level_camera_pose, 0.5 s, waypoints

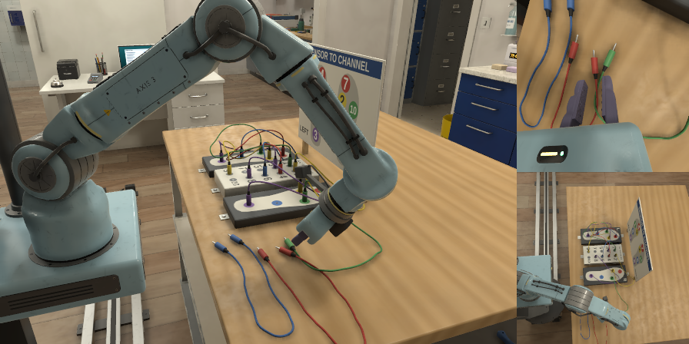R 91 424 652, -49 80 33, 56 0 83, 23. Base. Camera 480, 0 41 91, 100 0 0
R523606413451580533556500583023 B500500500

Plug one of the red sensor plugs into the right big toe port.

R514612417436556553564500577028
